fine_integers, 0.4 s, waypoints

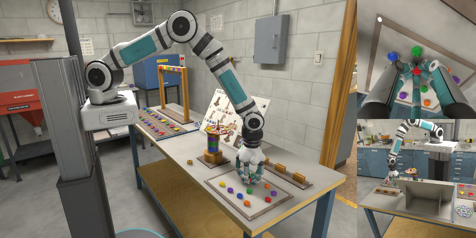R 561 -254 16, 0 0 -100, -26 -97 0, 19, tips 0 -17 147, 17 -5 148, 11 15 147, -10 14 148, -16 -5 148. Base. Camera 121 -896 535, 23 92 -32, 96 -26 -6
56097,-25371,1586,-31116,4136,51,1903,0,-1696,14742,1737,-547,14750,1071,1479,14749,-1020,1399,14768,-1615,-507,14768,0,0,0

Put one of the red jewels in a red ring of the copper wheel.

56083,-25286,2153,-31106,4132,48,206,0,-742,14173,479,-131,13945,248,353,13936,-131,217,13911,-318,-98,13948,-3,-2,1
